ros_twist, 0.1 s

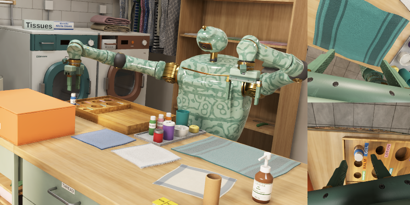R 466 -636 123, 2 0 -100, -100 -6 -2, 56. L 516 297 234, 1 1 -100, -4 -100 -1, 110. Base. Camera 2022 754 545, -85 -48 -22, -51 86 8

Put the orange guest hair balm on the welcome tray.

right_twist: {linear: {x: -0.002, y: 0.075, z: 0.027}, angular: {x: 0.00, y: -0.02, z: 0.35}}
right_gripper: {position: 0.056}
left_twist: {linear: {x: 0.000, y: 0.000, z: 0.000}, angular: {x: 0.00, y: 0.00, z: 0.00}}
left_gripper: {position: 0.110}
cmd_vel: {linear: {x: 0.000, y: 0.000}, angular: {z: 0.00}}
